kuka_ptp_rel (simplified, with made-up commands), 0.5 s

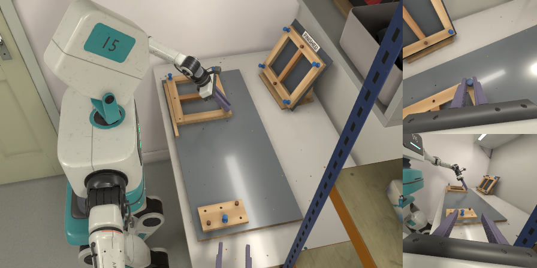R joints -2 91 -29 91 -2 70 -119, 387 -324 129, 25 95 -21, 97 -25 1, 70. L joints 62 79 -73 121 -120 53 35, 503 324 70, 57 -14 -81, -24 -97 0, 18. Torso joints 320. Base. Camera 213 -773 1230, 10 63 -77, 99 -16 0

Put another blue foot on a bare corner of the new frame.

R: PTP_REL {A1 -0.10, A2 0.21, A3 -0.12, A4 0.04, A5 0.30, A6 0.05, A7 -0.30}
L: PTP_REL {A1 -0.19, A2 -0.05, A3 -0.19, A4 0.06, A5 -0.46, A6 -0.23, A7 0.30}
L: GRIP(0.0)
